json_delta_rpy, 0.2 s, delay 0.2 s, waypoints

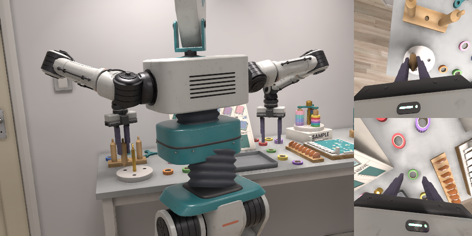R 306 -561 60, -1 0 -100, -80 -60 0, 66. L 410 161 107, -1 0 -100, 13 -99 0, 26. Base. Camera -980 578 509, 88 -43 -19, -45 -89 -5

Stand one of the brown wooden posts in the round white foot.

{"right": {"position": {"x": 0.1, "y": 0.1, "z": -0.2}, "rotation": {"roll": 0.1, "pitch": -0.2, "yaw": 0.6}}, "left": {"position": {"x": -0.2, "y": -0.1, "z": -11.8}, "rotation": {"roll": -0.1, "pitch": -0.2, "yaw": 0.5}, "grip": 0.11}, "base": {"forward": -0.1, "left": 0.0, "turn_left": 0.0}}
